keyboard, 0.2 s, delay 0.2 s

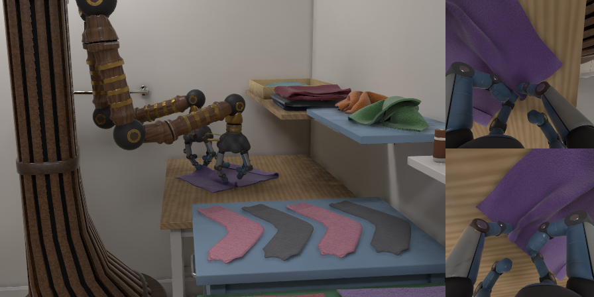R 31 501 1886, -3 100 6, 77 -1 64, 50, tips 0 -35 177, 34 0 132, 0 34 179, -34 0 133. L -102 500 2063, 5 100 -5, -78 0 -63, 4, tips 0 7 177, 35 0 132, 0 -17 181, -34 0 132. Camera 1282, 0 20 98, 100 1 0

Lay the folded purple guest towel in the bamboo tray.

R> x13 thumb 0 -1 0 L> x4
